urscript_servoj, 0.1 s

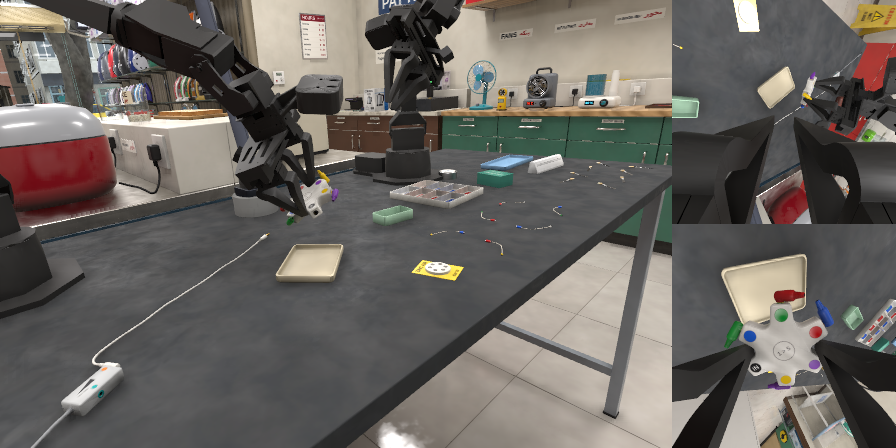R joints 39 11 101 29 50 -10, 369 -117 122, 3 51 -86, -57 72 41, 55. L joints 41 13 79 33 67 -138, 366 62 237, -6 -62 -78, 17 -78 60, 18. Camera 796 -422 255, -73 60 -32, 65 76 -6
servoj([0.6879, 0.1901, 1.7708, 0.5128, 0.8710, -0.1811]) # right
rq_move(41) # right
servoj([0.7241, 0.2260, 1.3818, 0.5804, 1.1642, -2.4032]) # left
rq_move(187) # left

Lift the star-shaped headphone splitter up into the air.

servoj([0.7204, 0.1603, 1.8188, 0.6181, 0.7957, -0.4686]) # right
rq_move(79) # right
servoj([0.7643, 0.2497, 1.3643, 0.6121, 1.1406, -2.5655]) # left
